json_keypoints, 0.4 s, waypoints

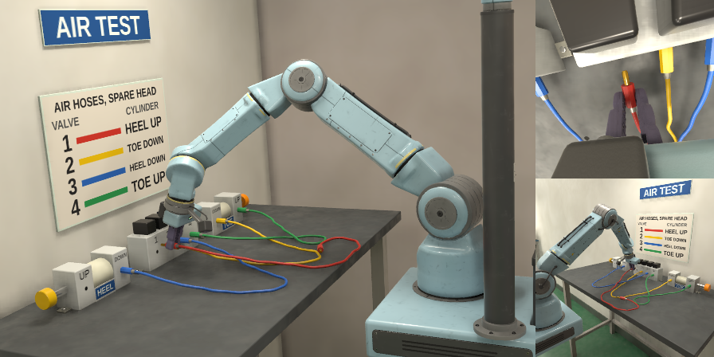R 695 92 885, 31 3 -95, 0 -100 -3, 13. Base. Camera -247 1396 1346, 45 -87 -20, -89 -45 -7
{"arm": {"points": [657.8, 88.5, 999.4, 695.3, 108.5, 885.9, 695.2, 75.2, 884.9]}, "base": [0.0, 0.0, 0.000]}

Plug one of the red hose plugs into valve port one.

{"arm": {"points": [665.9, 88.5, 981.1, 703.5, 101.8, 867.6, 703.5, 81.8, 867.0]}, "base": [0.0, -0.2, 0.000]}
